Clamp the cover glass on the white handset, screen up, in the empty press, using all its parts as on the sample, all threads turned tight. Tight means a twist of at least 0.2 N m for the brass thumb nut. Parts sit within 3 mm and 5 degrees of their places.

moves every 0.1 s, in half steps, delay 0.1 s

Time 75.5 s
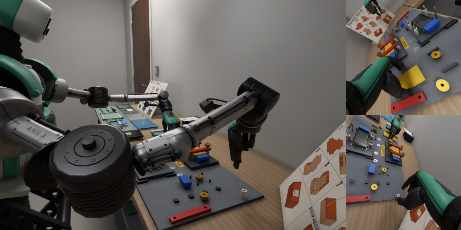C513 R544566379501600500510500599014t515526624i515567625m506544574r490540566l479539560e476535311 L496592498501600498457502590065t515493624i524413625m506413625r490460566l479461560e409540500

L498510501501500502500
L498520501
L498522501501500502500
L498518501
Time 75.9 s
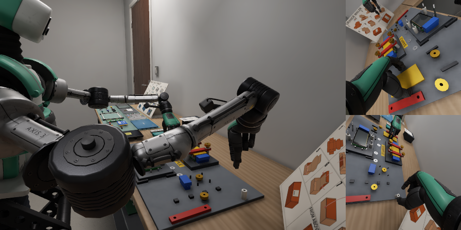C513 R544566379501600499510500599014t515526624i515567625m506544574r490540566l479539560e476535311 L496595498500600499457501590065t515493624i524413625m506413625r490460566l479461560e410541499

hold
hold
Lt500496500i500503500m500503500
Lt500494500i500505500m500505500
Li500505500
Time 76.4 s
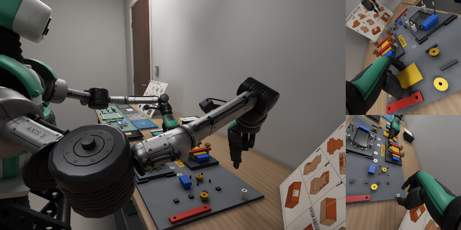C513 R543566379501600499510500599014t515526624i515567625m506544574r490540566l479539560e476535311 L496597499500600499457501590063t515492624i524415625m506414625r490460566l479461560e410541499

L500502500t500494500i500505500m500505500
Lt500495500i500505500m500505500
Lt500499500i499500500m500505500
Lt500497500i500501500m501500500
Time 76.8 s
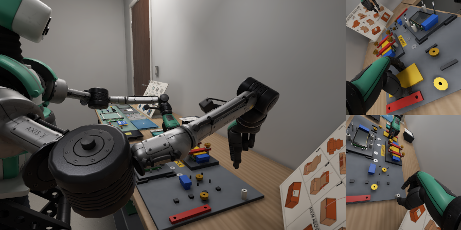C513 R543566379501600499510500599014t515526624i515567625m506544574r490540566l479539560e476535311 L496597499500600499457501590056t515490624i523419625m506420625r490460566l479461560e410541499

Lt500491500i500503500m500502500r500500499l500500499
Lt500485499i500507499m500504499r500500497l500500497
Lt500483499m500506499l501500497
Li499508499m500507498r500500497
Lm500507499r500500497l501499497
